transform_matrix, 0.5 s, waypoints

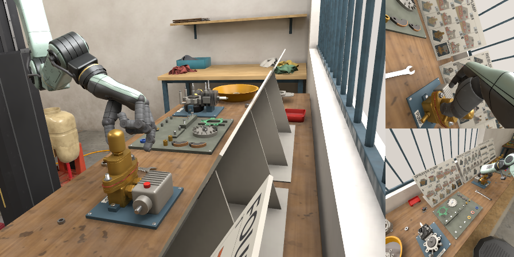R 589 -313 115, 19 -44 -88, 93 35 2, 30, tips 19 23 149, 20 93 150, 8 53 89, -13 48 79. Base. Camera 936 -872 363, -32 89 -32, 95 31 -7
matrix: -0.301 0.935 0.188 0.589 0.825 0.354 -0.440 -0.313 -0.478 0.023 -0.878 0.115; gripper: 0.030; thumb: 0.019 0.023 0.149; index: 0.020 0.093 0.150; middle: 0.008 0.053 0.089; ring: -0.013 0.048 0.079
base: 0.000 0.000 0.000

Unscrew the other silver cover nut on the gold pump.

matrix: -0.203 0.963 0.178 0.586 0.812 0.267 -0.519 -0.311 -0.547 0.039 -0.836 0.114; gripper: 0.005; thumb: 0.020 0.042 0.146; index: 0.022 0.070 0.147; middle: 0.008 0.053 0.087
